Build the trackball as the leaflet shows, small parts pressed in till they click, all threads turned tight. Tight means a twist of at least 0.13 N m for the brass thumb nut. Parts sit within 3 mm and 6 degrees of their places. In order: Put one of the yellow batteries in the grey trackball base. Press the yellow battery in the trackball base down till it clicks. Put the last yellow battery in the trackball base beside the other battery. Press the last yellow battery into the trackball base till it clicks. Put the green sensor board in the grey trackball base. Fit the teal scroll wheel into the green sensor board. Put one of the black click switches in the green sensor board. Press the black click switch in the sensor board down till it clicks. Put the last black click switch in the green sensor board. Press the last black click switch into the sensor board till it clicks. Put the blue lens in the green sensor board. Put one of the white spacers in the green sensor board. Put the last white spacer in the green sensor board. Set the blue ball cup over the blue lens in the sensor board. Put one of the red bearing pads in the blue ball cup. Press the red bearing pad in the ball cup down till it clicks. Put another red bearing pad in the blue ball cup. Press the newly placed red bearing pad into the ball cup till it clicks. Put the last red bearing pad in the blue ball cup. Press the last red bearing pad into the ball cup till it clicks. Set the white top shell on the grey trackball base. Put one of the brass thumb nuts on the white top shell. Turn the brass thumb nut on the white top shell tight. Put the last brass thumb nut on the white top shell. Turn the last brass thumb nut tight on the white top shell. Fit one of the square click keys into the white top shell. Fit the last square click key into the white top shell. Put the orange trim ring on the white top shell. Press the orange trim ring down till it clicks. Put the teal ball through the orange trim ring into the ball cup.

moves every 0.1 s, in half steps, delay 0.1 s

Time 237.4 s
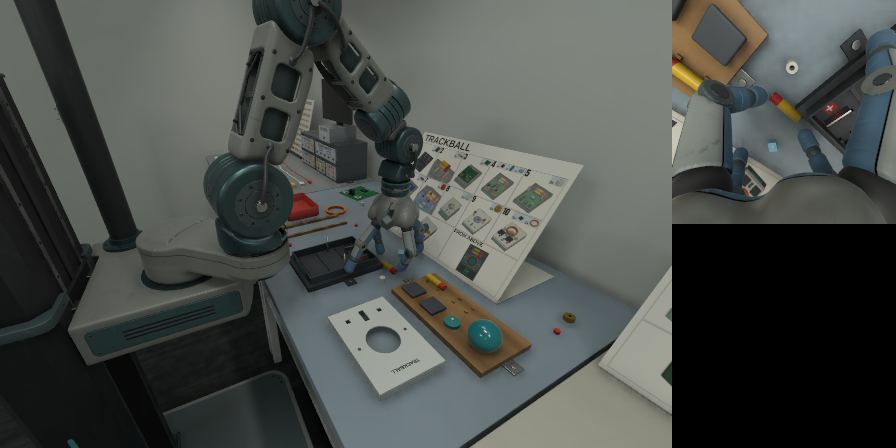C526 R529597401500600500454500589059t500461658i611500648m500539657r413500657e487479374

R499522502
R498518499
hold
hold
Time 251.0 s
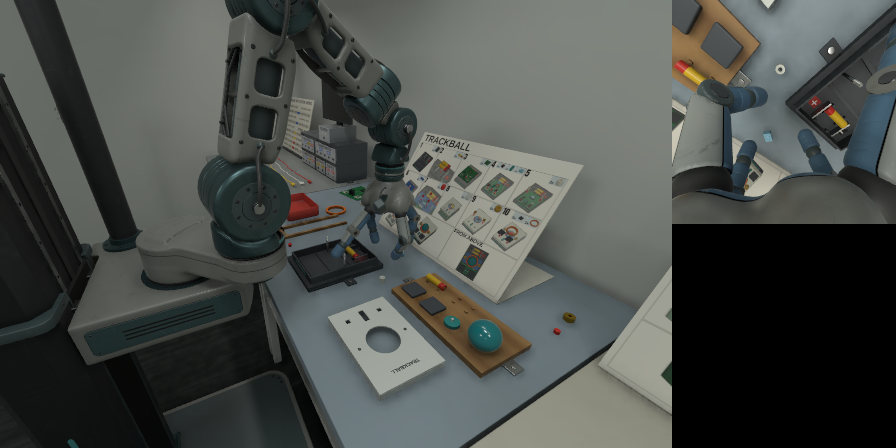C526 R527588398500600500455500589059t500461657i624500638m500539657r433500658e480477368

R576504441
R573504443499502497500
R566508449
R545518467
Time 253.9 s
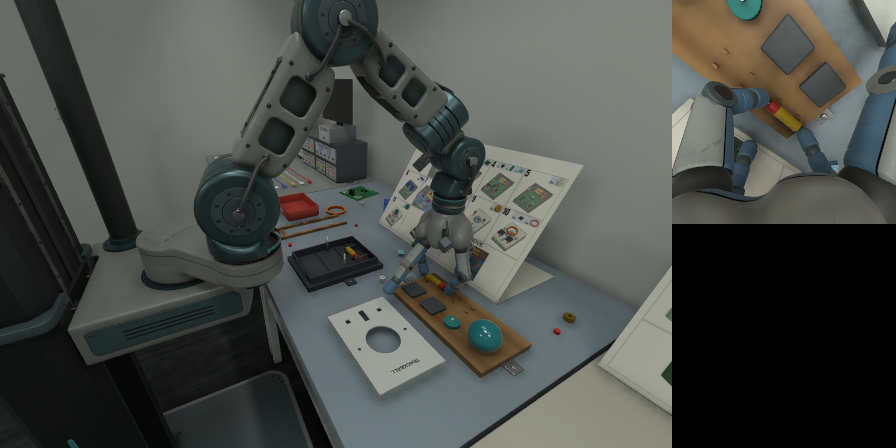C526 R551598381500600500456500590054t500464658i624500638m500538658r434500658e498486366

Rm500497500
Rm500497500
Rt500502500m500496499
Rt500503500m500495499
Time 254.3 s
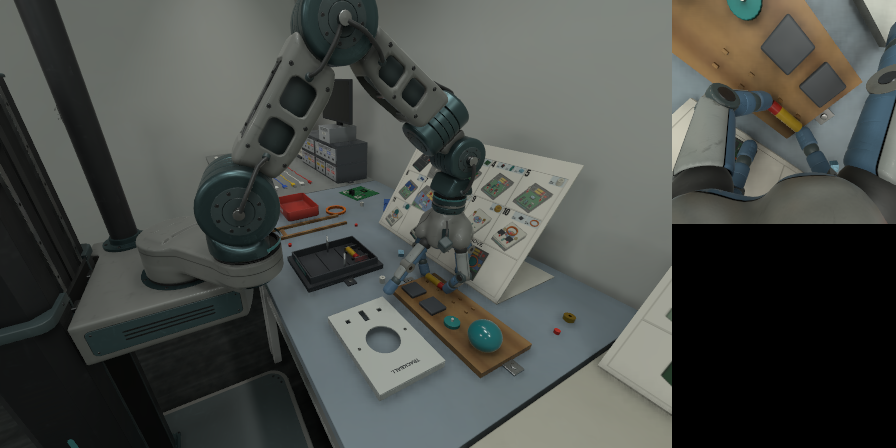C526 R551598381500600500456500590048t500468657i624500638m500535658r434500658e498486366

Rt500504500
hold
Rt500504499
Rt500503498
hold
R500496500
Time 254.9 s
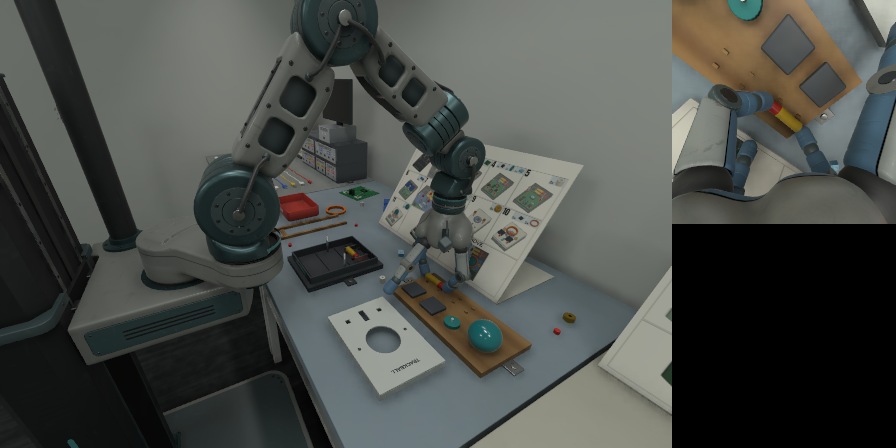C526 R551598381500600500456500590046t500470658i624500638m500535659r434500658e498486366

R500492500
R500488500
R500488500
R500488500
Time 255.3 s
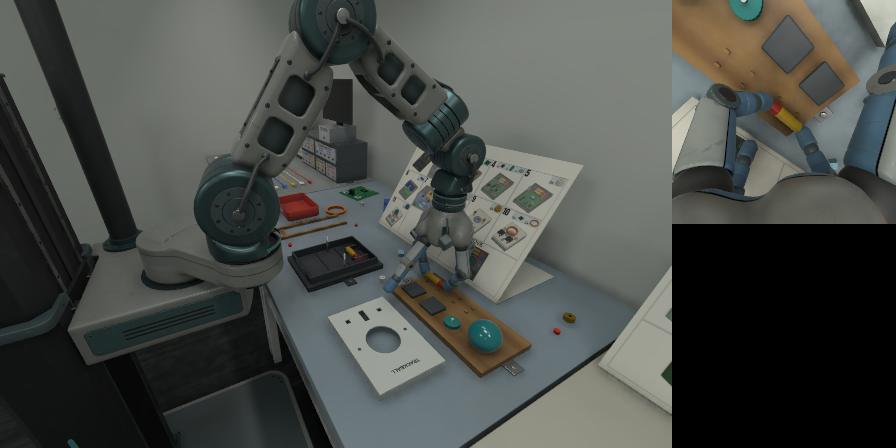C526 R551596381500600500456500590046t500470657i624500638m500535659r434500658e498485365

R500492500
hold
hold
R492484507
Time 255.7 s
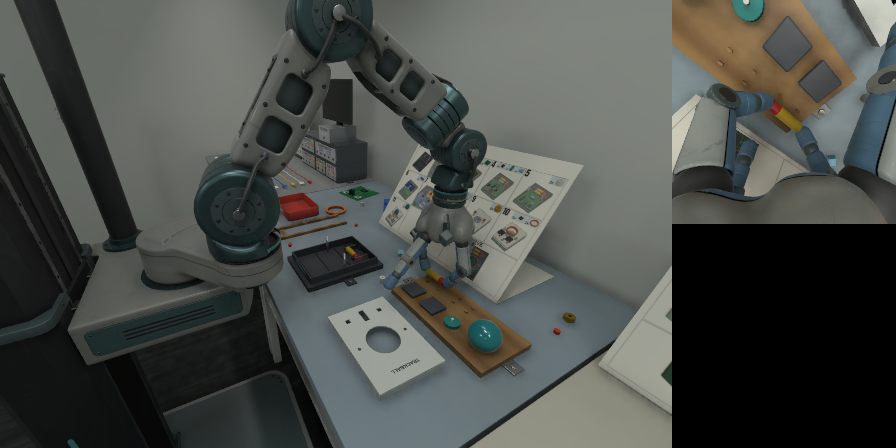C526 R551595381500600500456500590046t500470657i624500638m500535659r434500658e497484365

R482472517
R457476538
R435488559
R422494570
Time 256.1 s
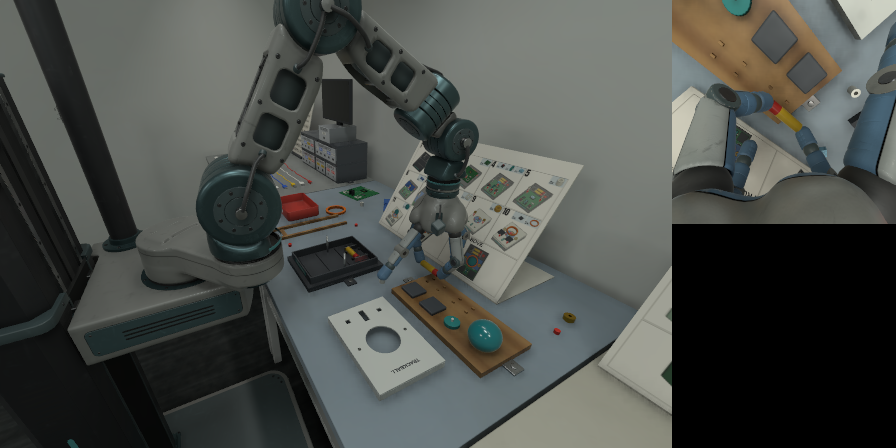C526 R546591385500600500456500590046t500470657i624500638m500535659r434500658e492482366

R417494572
R417494572
R417494572
R420496571
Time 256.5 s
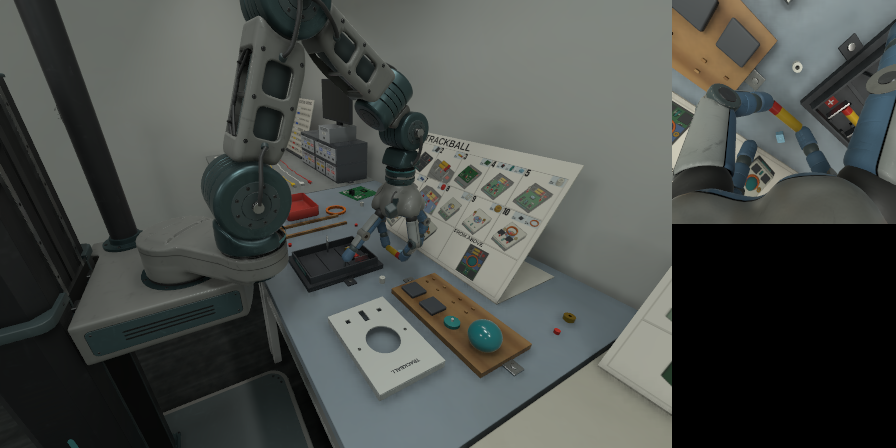C526 R529589400501600500456500590046t500470657i624500638m500535659r434500658e482477371

R427498566
R448512547
R471522525
R488518510
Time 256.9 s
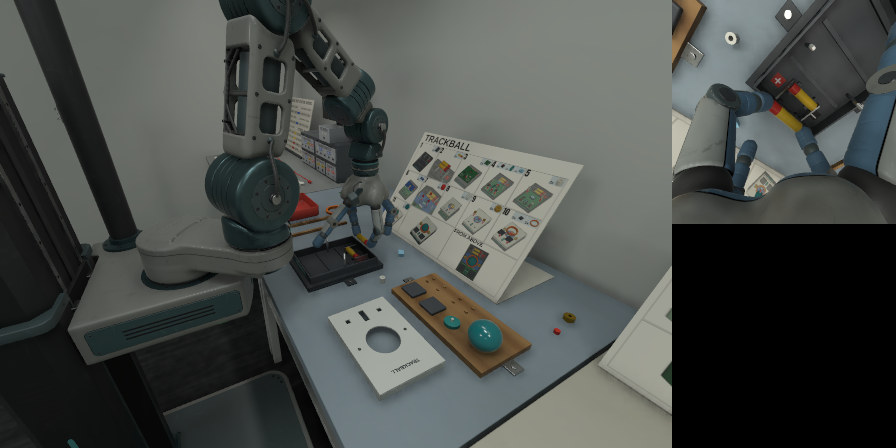C526 R514590414501600500456500590046t500470657i624500638m500535659r434500658e476476375

hold
R500500500
hold
hold
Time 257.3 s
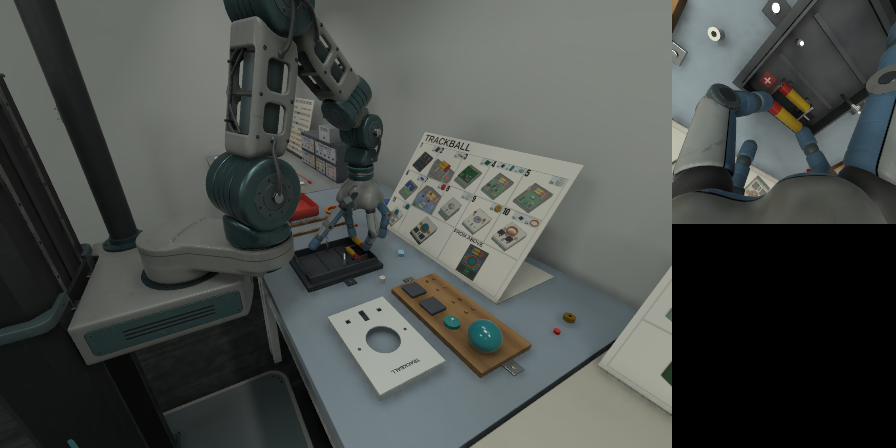C526 R512592415500600500456500590046t500470657i624500638m500535659r434500658e477476377

hold
Ri499500501m500493497r452500488
Rt500505498i494500505m500488496r448500486
Rt500506498i493500506m500487496r466500491
Ri493500505m500489497r496500499
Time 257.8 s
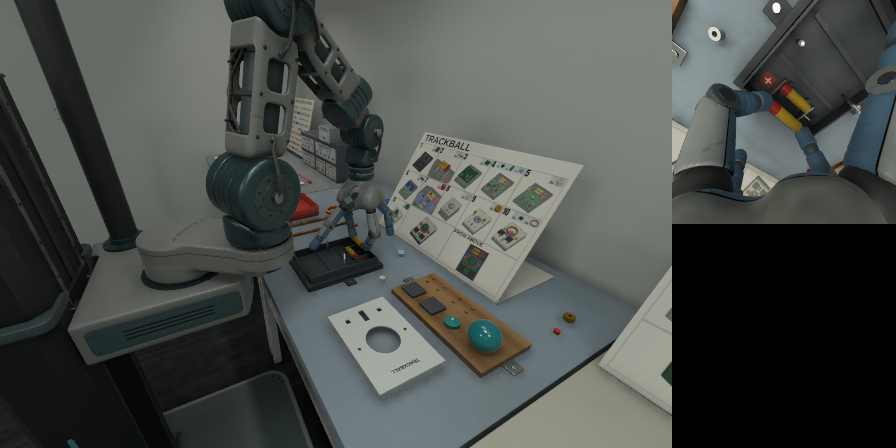C526 R512592415500600500456500590045t500469657i622500640m500534658r399500653e477476377

Ri493500505r507500505
Ri493500505r507500504
Ri493500505r506500503
Ri493500505r503500502
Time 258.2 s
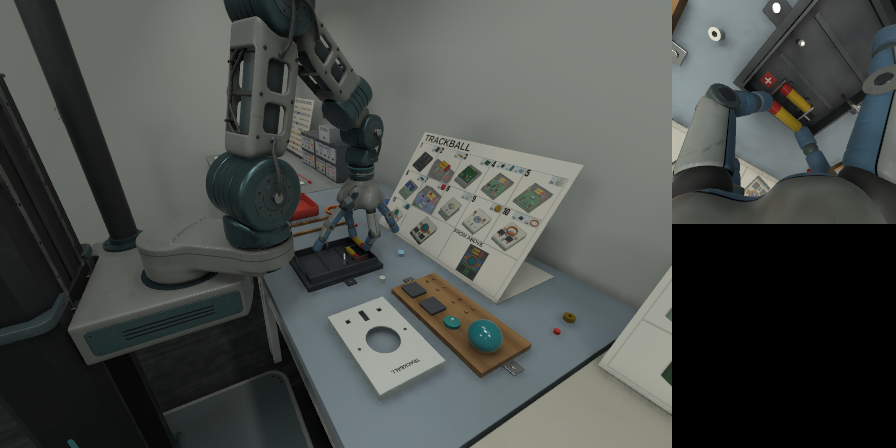C526 R512592415500600500456500590045t500470657i614500646m500533658r394500652e477476377

Ri493500504r505500502
Ri493500504r504500502
Ri492500504r503500501
Ri493500504r502500501
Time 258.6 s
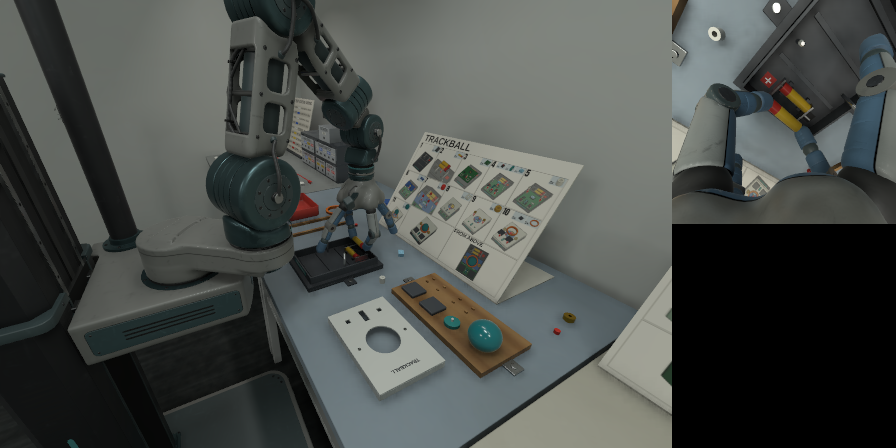C526 R512592415500600500456500590045t500470657i605500652m500533658r400500655e477476377

hold
hold
R499510502
R499522502
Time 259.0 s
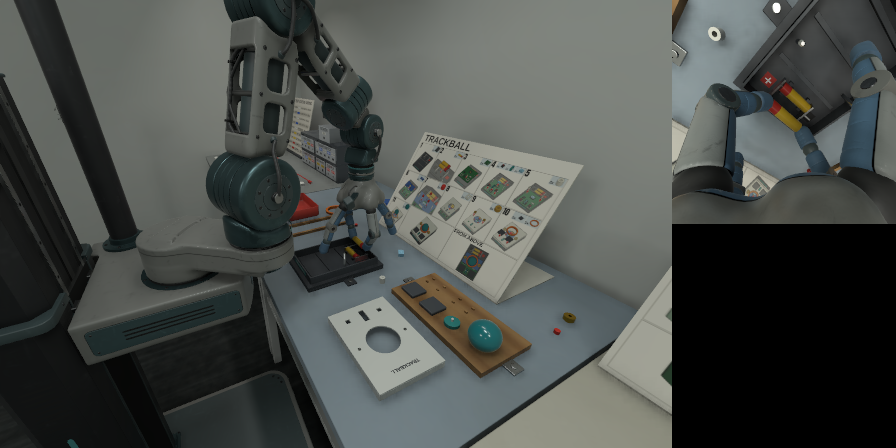C526 R512592415500600500456500590045t500470657i599500655m500533658r402500656e477476377

R499526502e515510510
R500522500
R499512497
R500504500500498500500
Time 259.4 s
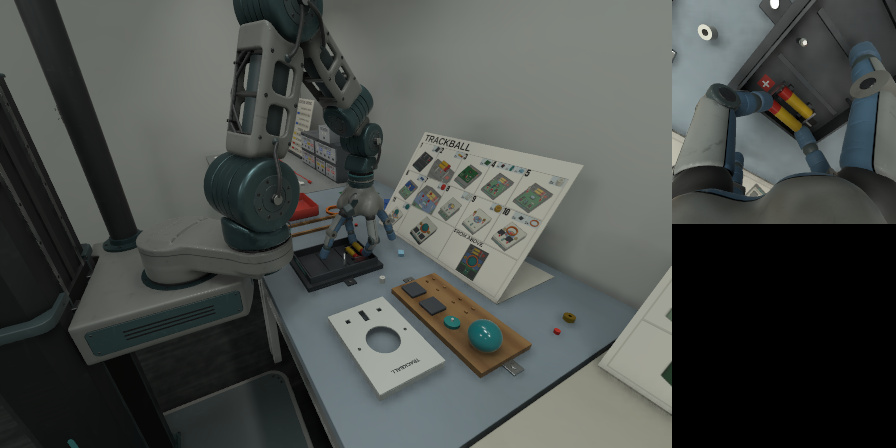C526 R512597415500600500456500590045t500469657i598500656m500533658r402500656e480478379

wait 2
Rt500505498i499500500m500492497
Rt500502499m500497499
Rt500499500i501500500m500501500
Rt500497500i501500500m500503500
Rt500496500m500504500
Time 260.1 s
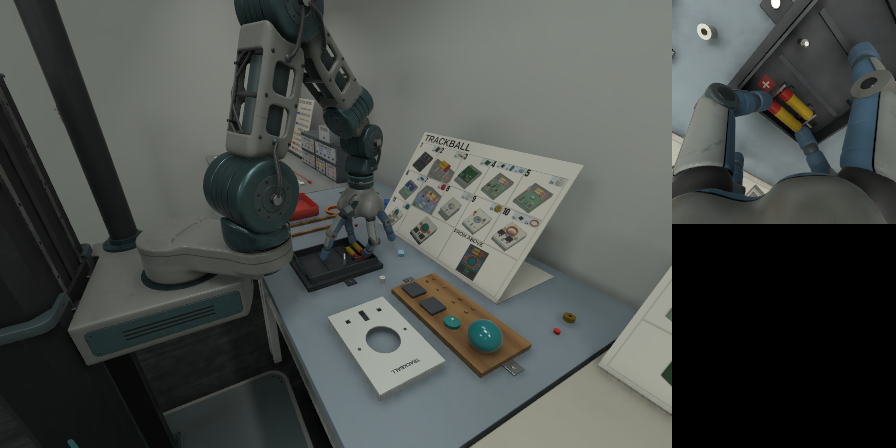C526 R512597415500600500455500589047t500468657i598500656m500534658r402500656e480478380

Rm500504500
hold
Rt500499500
R500498500i504500498r495500498
R500484500t500499500i514500492m500499500r485500492
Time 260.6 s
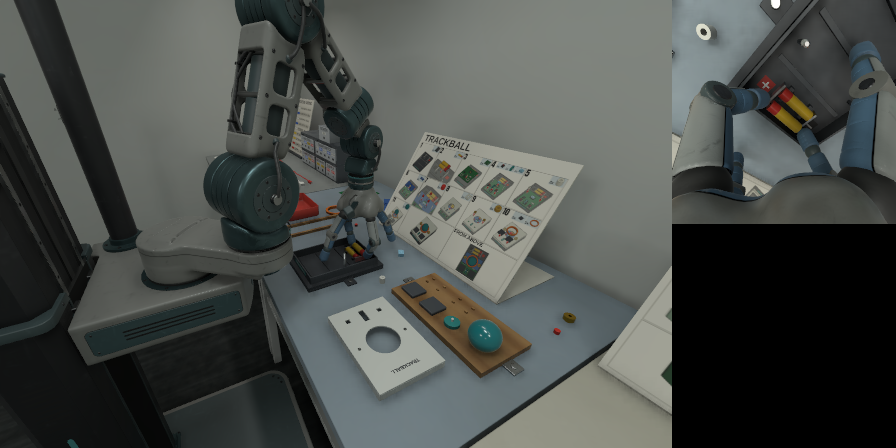C526 R512597415500600500455500589055t500465657i599500656m500538658r402500656e480478380

R500472500i515500491r484500490
R500478500i514500490r487500491
Ri512500491r492500494
Ri510500492r494500495
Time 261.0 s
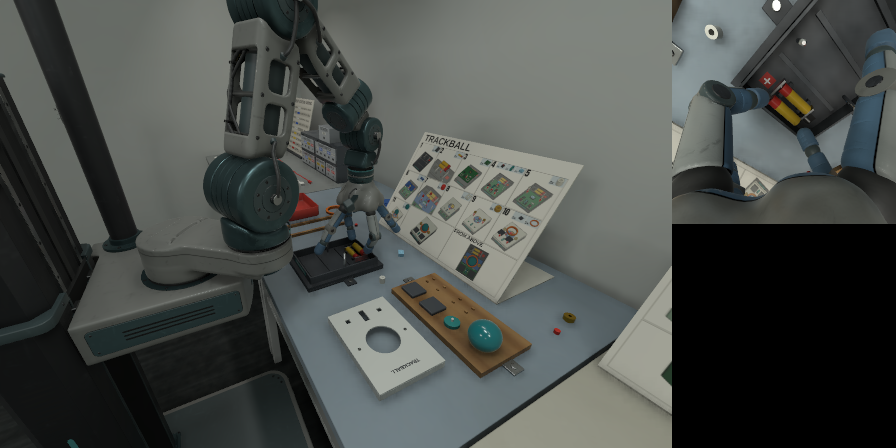C526 R512593415500600500455500589055t500464657i613500647m500537658r387500647e478477377

Ri507500494r494500495
Rt500505500i504500496m500493499r493500494
Rt500511500m500487499
Rt500511500m500487499
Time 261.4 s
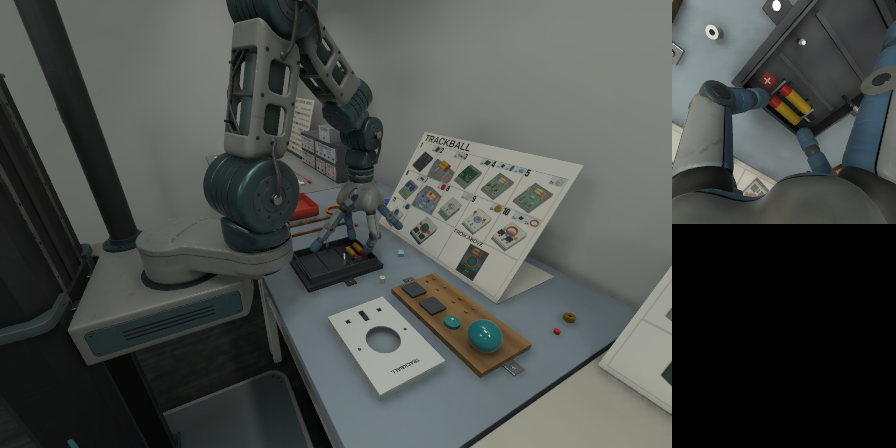C526 R512593415500600500455500589052t500465657i623500639m500536658r379500641e478477377

Rt500502499m500496499
Rt500512495i498500502m500481492r502500501
Rt500503499i500500499m500496499r500500499
Rt500513495i498500502m500481491r503500502
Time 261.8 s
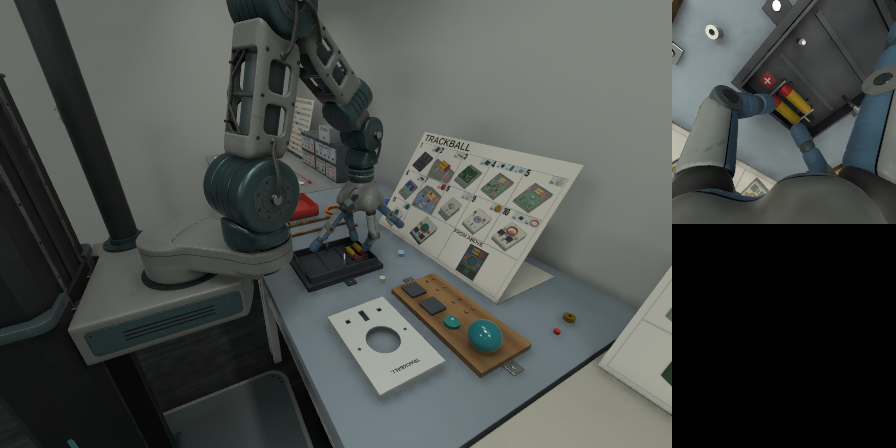C526 R512593415500600500455500589029t500475656i624500639m500523655r377500639e478477377

Rt500498503i501500499m500505504r498500499
Rt500503499i499500500m500495498r499500500
Rt500511494i497500503m500483490r503500503
Rt500501500i500500499m500499500r501500500
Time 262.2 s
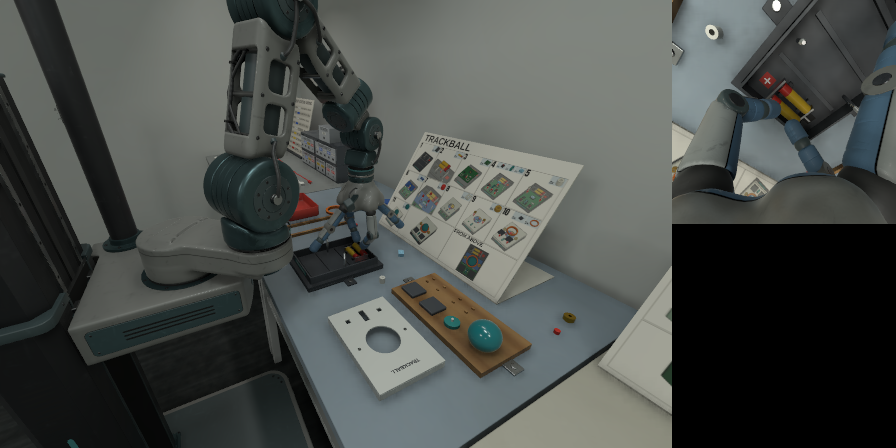C526 R512593415500600500455500589015t500481655i623500639m500515654r377500639e478477377

Rt500503499i496500504m500495498r503500503
Rt500490506i502500498m500517509r497500497
hold
hold
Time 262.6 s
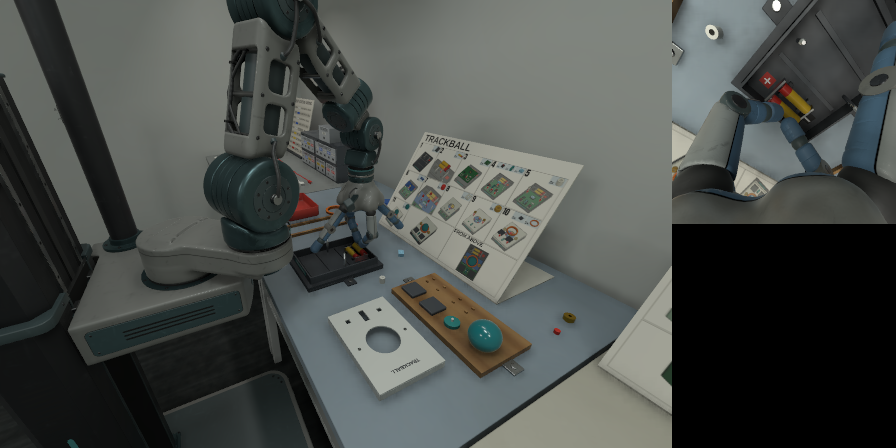C526 R512593415500600500455500589005t500485654i621500641m500509652r379500640e478477377

Ri502500498
hold
hold
R500502500
R500510500
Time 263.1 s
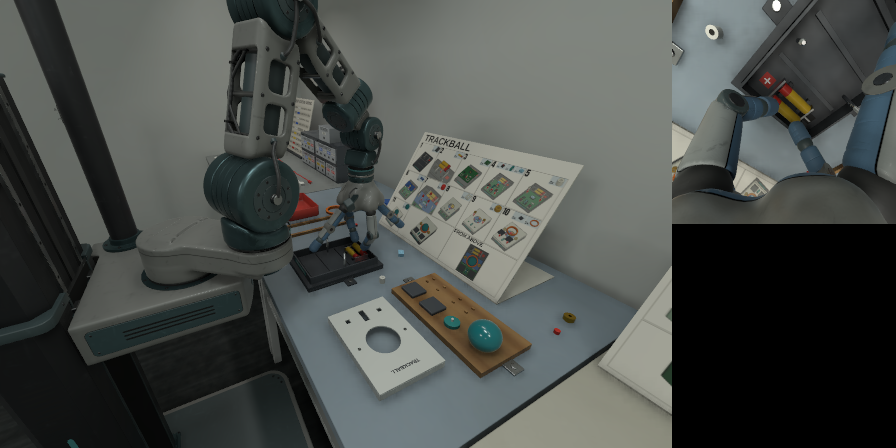C526 R512593415500600500455500589024t500478657i624500638m500522657r376500638e478477377

R498518499
R498520499
R500522500
R500522500
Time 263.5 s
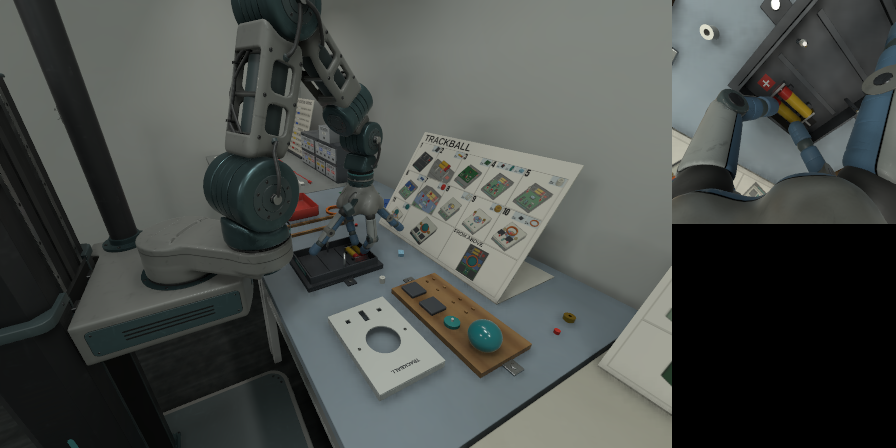C526 R512596415500600500455500589024t500478657i624500638m500522657r376500638e479477379

R500528500
R500528500
R500528500t500503499i499500501m500495498r501500501
Rt500507497i496500503m500488495r504500503
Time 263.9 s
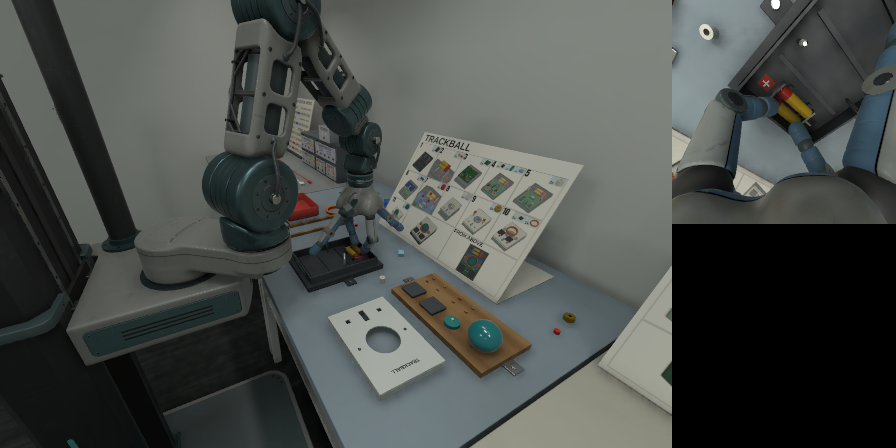C526 R512596415500600500455500589025t500478656i624500638m500522656r376500638e480477379

Rt500512495i493500506m500481491r507500506
R500524500t500514494m500478489
R496504507t500506498i498500502m500492496r502500502
R492484516t500494503i503500497m500511505r497500497
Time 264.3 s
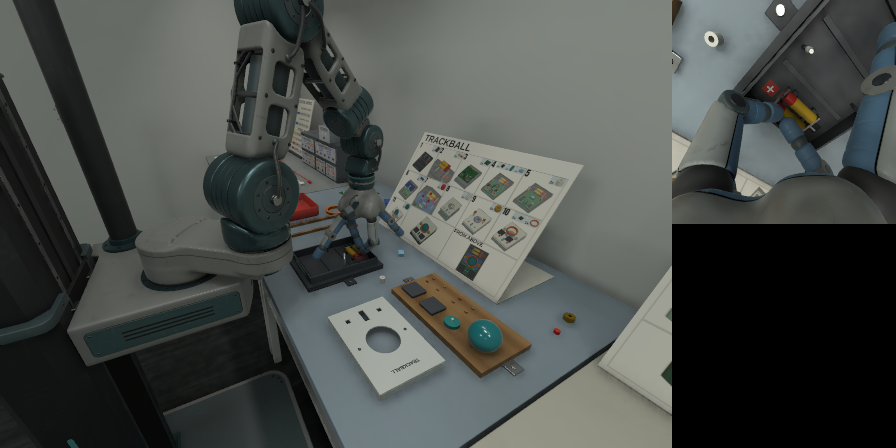C526 R513597414500600499456501590000t500488651i618500644m500504648r382500644e480478380

R493466526t500486506i506500495m500521509r494500495
R492460541502498501500t500487505m500520508
R487476568500496500500
R483492593500496500500
